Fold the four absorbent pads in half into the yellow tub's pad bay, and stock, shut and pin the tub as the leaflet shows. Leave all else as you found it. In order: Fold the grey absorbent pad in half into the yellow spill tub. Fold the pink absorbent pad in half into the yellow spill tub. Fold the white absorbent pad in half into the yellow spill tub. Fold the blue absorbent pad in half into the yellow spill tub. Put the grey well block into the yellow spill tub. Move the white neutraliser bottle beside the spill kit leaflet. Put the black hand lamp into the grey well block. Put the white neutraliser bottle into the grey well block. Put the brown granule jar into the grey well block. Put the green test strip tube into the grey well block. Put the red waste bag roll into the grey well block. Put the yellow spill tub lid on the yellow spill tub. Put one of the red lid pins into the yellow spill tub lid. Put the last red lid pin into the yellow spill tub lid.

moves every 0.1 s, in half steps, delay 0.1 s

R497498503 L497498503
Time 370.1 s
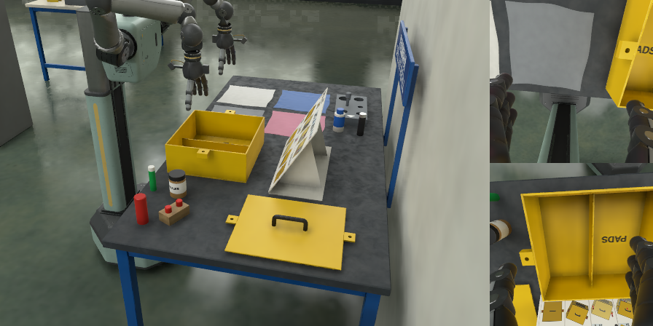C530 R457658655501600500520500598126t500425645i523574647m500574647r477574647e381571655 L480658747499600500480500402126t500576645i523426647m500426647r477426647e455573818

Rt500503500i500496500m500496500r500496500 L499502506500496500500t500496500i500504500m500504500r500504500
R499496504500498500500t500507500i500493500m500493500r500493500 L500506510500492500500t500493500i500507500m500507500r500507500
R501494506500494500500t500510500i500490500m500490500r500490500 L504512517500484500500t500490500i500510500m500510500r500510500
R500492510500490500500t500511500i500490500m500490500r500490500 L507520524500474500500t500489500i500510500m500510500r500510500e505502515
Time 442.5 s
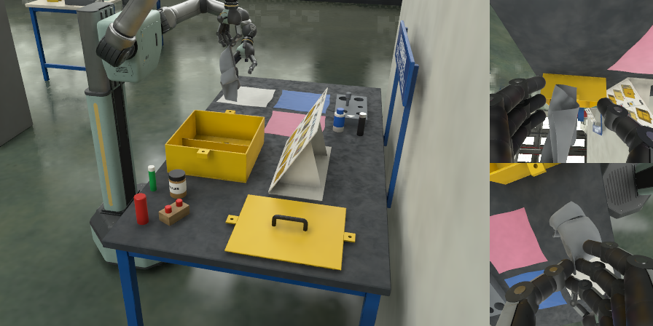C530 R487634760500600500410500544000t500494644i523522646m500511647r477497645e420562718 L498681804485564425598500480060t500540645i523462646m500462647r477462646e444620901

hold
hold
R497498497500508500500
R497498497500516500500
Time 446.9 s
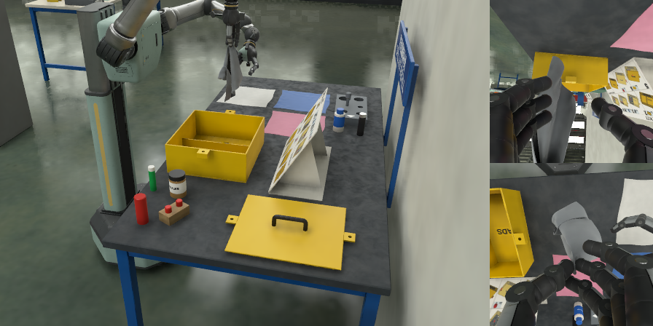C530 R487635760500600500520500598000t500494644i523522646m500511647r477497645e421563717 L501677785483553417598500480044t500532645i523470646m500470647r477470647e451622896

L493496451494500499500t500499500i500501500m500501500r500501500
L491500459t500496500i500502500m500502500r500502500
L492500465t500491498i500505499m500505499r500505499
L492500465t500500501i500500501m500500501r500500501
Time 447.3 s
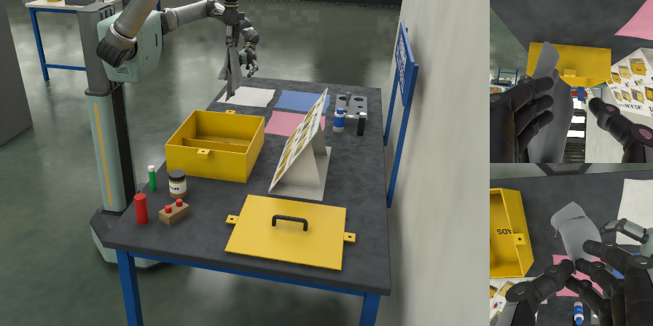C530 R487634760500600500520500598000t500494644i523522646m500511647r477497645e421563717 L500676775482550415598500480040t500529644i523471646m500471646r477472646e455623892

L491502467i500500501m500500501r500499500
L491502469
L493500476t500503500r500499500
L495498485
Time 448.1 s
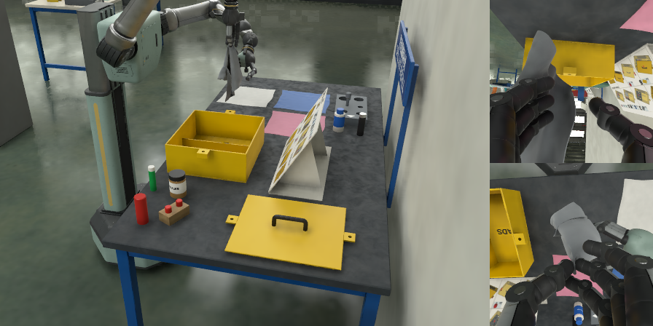C530 R487634760500600500520500598000t500494644i523522646m500511647r477497645e421563717 L498677767483550415598500480040t500530645i523472647m500472647r477472646e459624887

hold
hold
hold
hold
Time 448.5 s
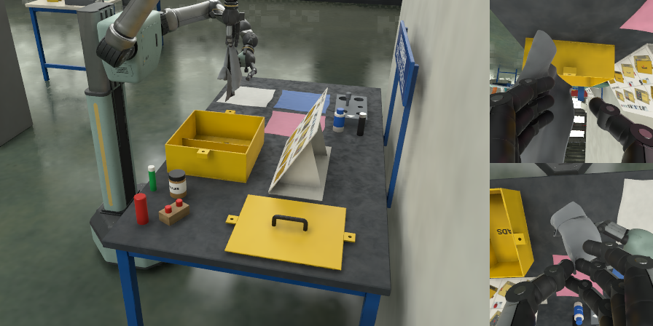C530 R487634760500600500520500598000t500494644i523522646m500511647r477497645e421563717 L498677767483550415598500480040t500530645i523472647m500472646r477472646e459624887

hold
hold
hold
hold
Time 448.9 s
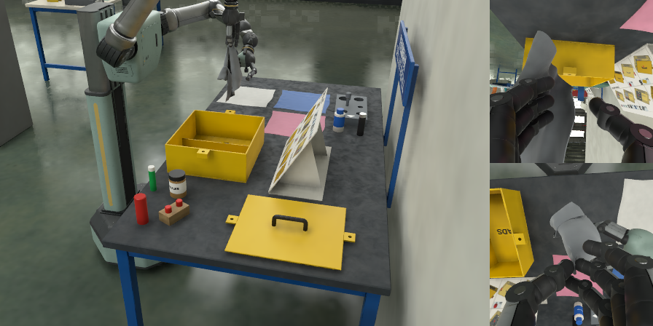C530 R487634760500600500520500598000t500494644i523522646m500511647r477497645e421563717 L498677767483550415598500480040t500530645i523472647m500472646r477472646e459624887

hold
L497498497t500497500i500504499m500503500r500503500
L497496495t500495500i500506499m500504500r500505500
L498496491m500504500
L498496489t500496500i500505500m500504500r500505500
L496496491t500496500i500504500m500504500r500505500
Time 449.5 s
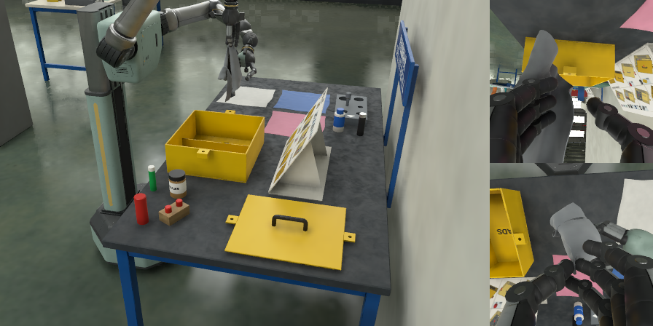C530 R487634760500600500520500598000t500494644i523522646m500511647r477497645e421563717 L498676766483550415598500480034t500527645i523477646m500475646r477476646e459624887

Lt500496500i500504500m500504500r500505500
L497498497t500496500i500504500m500504500r500505500
Lt500496500i500504500m500504500r500505500
Lt500496500i500504500m500504500r500505500
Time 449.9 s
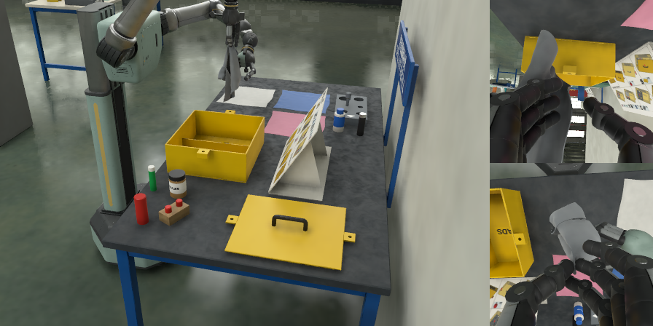C530 R487634760500600500520500598000t500494644i523522646m500511647r477497645e421563717 L498676765483550415598500480025t500522645i523481646m500480646r477481646e460624886

Lt500496500i500504500m500504500r500505500
Lt500496500i500504500m500504500r500505500
Lt500496500i500504500m500504500r500505500
Lt500496500i500504500m500504500r500505500
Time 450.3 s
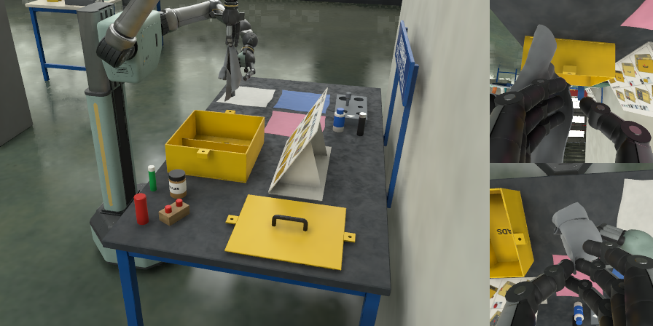C530 R487634760500600500520500598000t500494644i523522646m500511647r477497645e421563717 L498676765483550415598500480016t500518645i523486646m500484646r477487647e460624886

Lt500496500i500504500m500504500r500505500
Lt500496500i500504500m500504500r500505500
Lt500496500i500504500m500504500r500505500
Lt500496500i500504500m500504500r500504500
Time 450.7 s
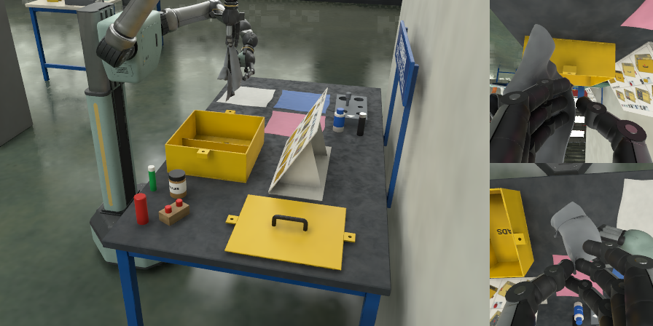C530 R487634760500600500520500598000t500494644i523522646m500511647r477497645e421563717 L498676765483550415598500480008t500514645i523490646m500489646r477492647e460624886

Lt500496500i500504500m500504500r500505500
Lt500496500i500505500m500504500r500505500
Lt500496500i500505500m500504500
Lt500495500i500505500m500505500
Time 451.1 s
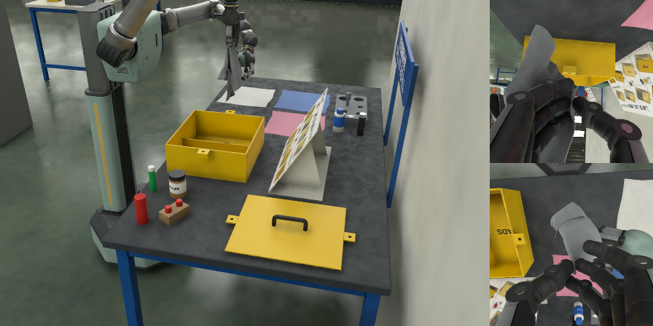C530 R487634760500600500520500598000t500494644i523522646m500511647r477497645e421563717 L498676765483550415598500480001t500511645i523494646m500492647r477497647e460624886

Lt500494500i500504500m500506500
Lt500495499m500507499
Lt500495498m500505498r500502499
Lt500491496i500503499m500507497r500504498
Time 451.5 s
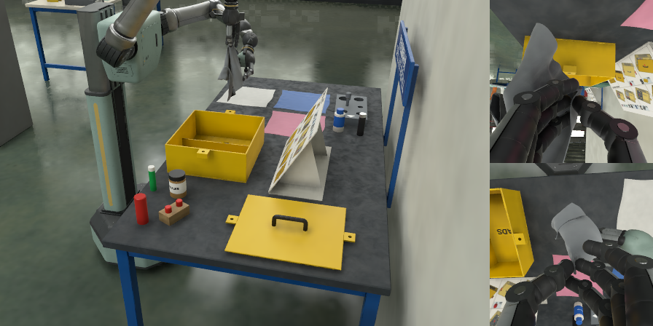C530 R487634760500600500520500598000t500494644i523522646m500511647r477497645e421563717 L498676765483550415598500480000t500510647i523499647m500493649r477499647e460624886

Lt500488494i500504498m500508496r500505497
Lr500504498
hold
Lt500489495
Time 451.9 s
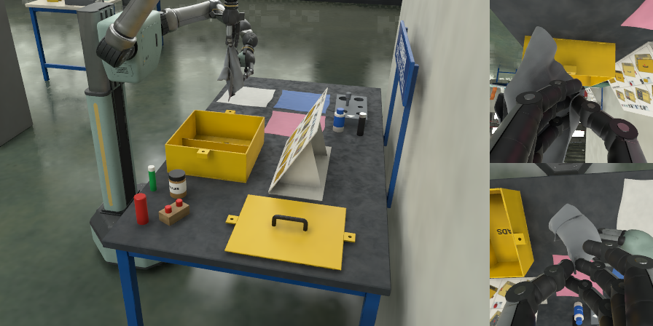C530 R487634760500600500520500598000t500494644i523522646m500511647r477497645e421563717 L498676765483550415598500480000t500509646i523503645m500492648r477501646e460624886

hold
hold
hold
hold
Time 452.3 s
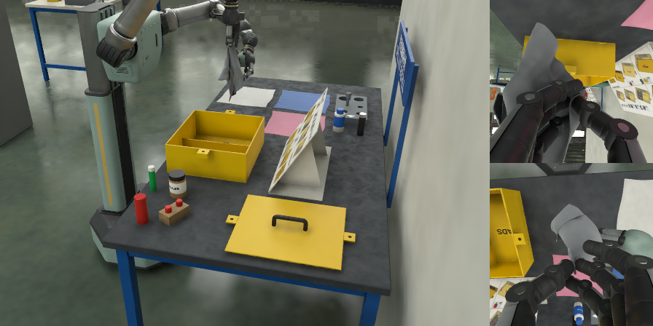C530 R487634760500600500520500598000t500494644i523522646m500511647r477497645e421563717 L498676765483550415598500480000t500509646i523503645m500492648r477502645e460624886

hold
hold
hold
hold
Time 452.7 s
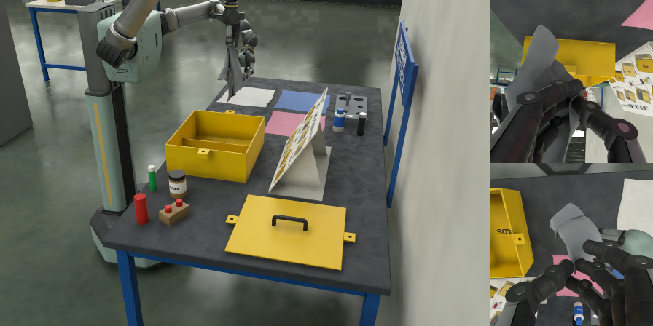C530 R487634760500600500520500598000t500494644i523522646m500511647r477497645e421563717 L498676765483550415598500480000t500509646i523503645m500492648r477502645e460624886

R497498497500496500500 L497496503502500500500
R497500495500490500500 L498494510506500499500
R495502493500480500500 L496492518511500498500
R494504490500472500500 L495492523515500497500
R494506490500468500500e495492495 L494492527517500496500
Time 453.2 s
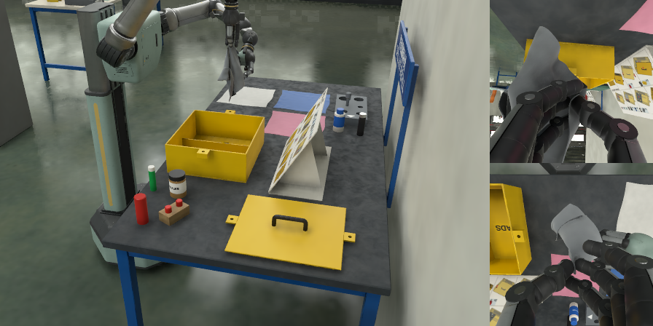C530 R487635760500600500512500599000t500494644i523522646m500511647r477497645e420563717 L498675768483553417598500480000t500509646i523503645m500492648r477502645e459622887

R494506490500468498500e494490492 L495490530519500496500
R494506490500468500500 L495486530519500496500
R496506489502466500500 L496486528519500496500
R496506491502466500500 L496484526519500496500
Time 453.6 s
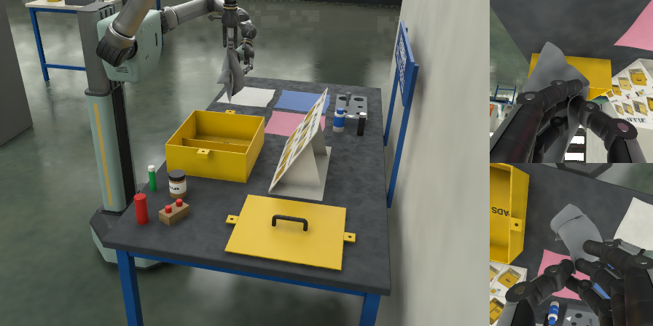C530 R486636758500600500488500599000t500494644i523522646m500511647r477497645e419561715 L497674775485564425598500480000t500508646i523503645m500491648r477503645e457616888

R496506489500468500500 L494480525519500496500
R494506488500468500500 L495478523519500496500
R494504490500466500500 L497476524519500496500
R494504490500466498500 L497476522519500496500
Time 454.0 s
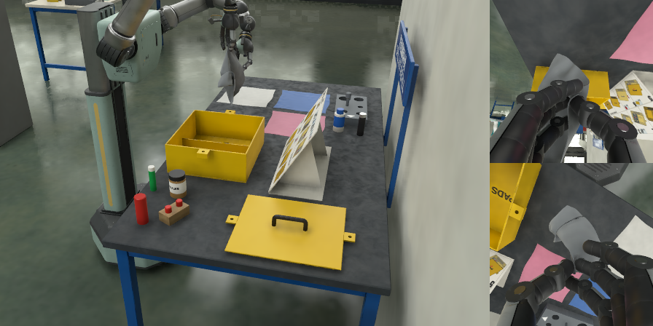C530 R486638756500600500464500593000t500494644i523522646m500511647r477497645e417560714 L497670781487574435598500480000t500508646i523503645m500491648r477503645e455610887

R494506490500466500500 L495476521519502496500
R496506489500468500500 L494474517519502496500
R496506491502468500500 L494470515519500496500e497456479
R494506490502468500500 L493468513519500496500
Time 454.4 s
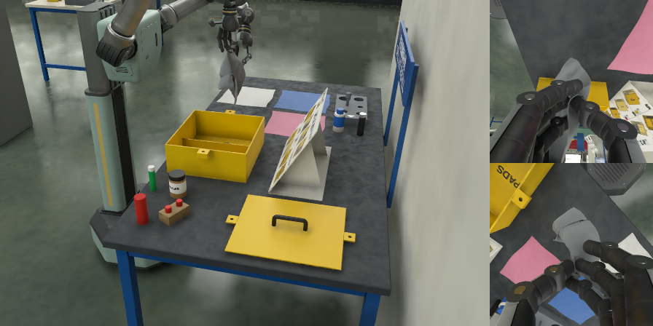C530 R486640754500600500441500581000t500495644i523522646m500512647r477497645e416559713 L497666786489583445598500480000t500508646i523503645m500491648r477503645e455602885

R494506488500466500500e503502495 L493466513519500496500
R496504489500466500500e505504495 L491466510519500496500
R496506491500468500500e508506494 L493468511519500496500
R496506491500468500500e508506492 L492466506517500498500
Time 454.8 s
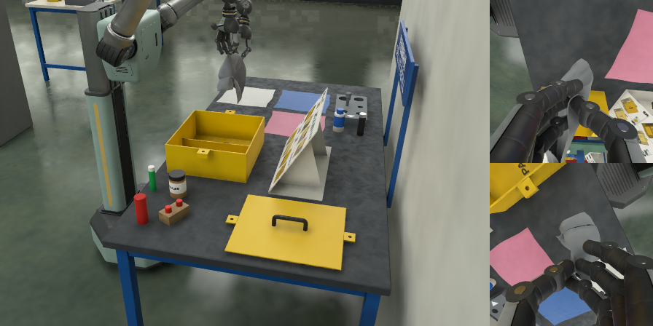C530 R485641753500600500423500564000t500495644i523522646m500512647r477497645e416559711 L496659789492590457598500480000t500508646i523503645m500491648r477503645e453593880

R494506488500466500500 L491464502517500498500
R494506488500466500500 L490462500519500496500
R494506488500468500500e503504495 L490462498519500496500
R494506490500468500500e509508490 L490462498519500496500e486448452
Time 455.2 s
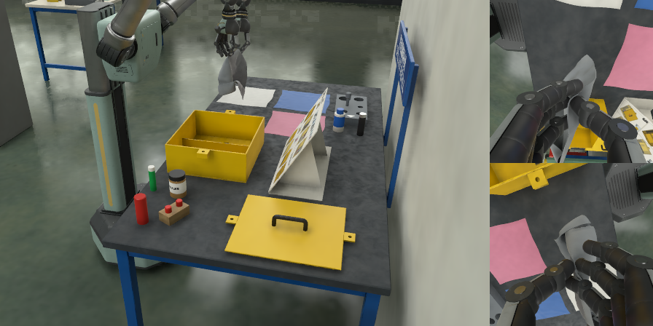C530 R485643751500600500410500543000t500495644i523522646m500512647r477497645e416559709 L495652791494595470598500480000t500508645i523503645m500491648r477502646e452585873

R496506491500470500500 L490466498517500496500e480446454
R495502493500478500500 L492474498513500497500e483460465
R495500495500488500500 L494484501
R497500497500494500500 L498492502504498501500
